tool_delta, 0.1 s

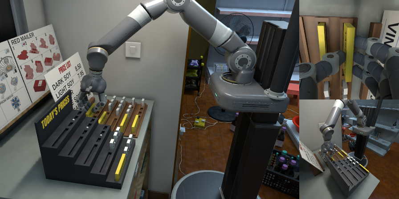R -258 590 1030, -18 98 2, -97 -18 14, 9, tips 0 -17 175, 30 15 178, 0 15 178, -30 16 178. Base. Camera 1541, 2 46 89, 100 -4 0

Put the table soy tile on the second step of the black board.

R522491460501499500491t500502499i500499499m500498499r500499500 B500500500
